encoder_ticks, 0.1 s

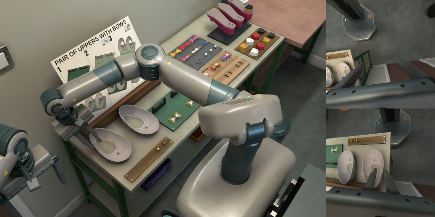R joints 96 0 -99 73 -75 101 -100, 583 33 105, -20 -26 -94, 11 95 -28, 28. L joints 115 61 -87 126 -65 103 -112, 438 309 279, 0 0 -100, 0 100 0, 128. Torso joints 636. Base. Camera -54 382 1072, 43 -50 -75, -76 -65 0
3137,2053,919,2883,1191,3194,914,28,3354,2739,1063,3480,1305,3217,777,128,636,0,0,2048

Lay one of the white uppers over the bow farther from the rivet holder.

3129,2045,900,2877,1187,3172,895,28,3353,2739,1062,3480,1305,3216,778,128,637,0,0,2048
